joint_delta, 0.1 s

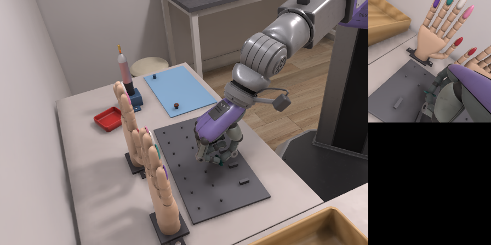R joints 15 80 105 -14 -45 32, 716 -193 835, 6 7 -100, 78 -63 0, 0, tips 18 39 103, 19 55 103, 7 34 78, -8 30 70, -17 31 62. Torso joints 630. Base. Camera 1126 35 1312, -64 -47 -61, -52 85 -11

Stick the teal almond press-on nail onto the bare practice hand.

R488499493431514464501t500502500i500497498m500500500r500500498l500500501 B500500500
